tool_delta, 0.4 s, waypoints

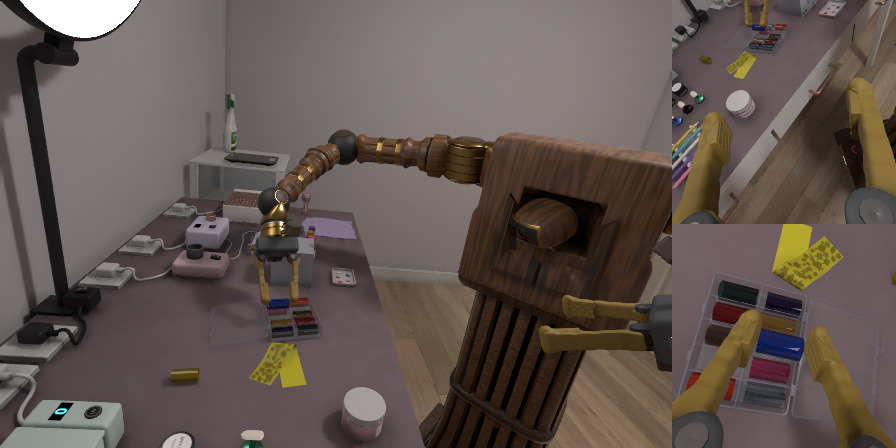R -70 400 651, 20 73 -66, -96 0 -29, 39. L 318 241 396, -66 44 61, 68 0 73, 100. Camera 464, 4 34 94, 99 -11 0

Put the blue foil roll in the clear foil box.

R494497507502499499498 L500500501
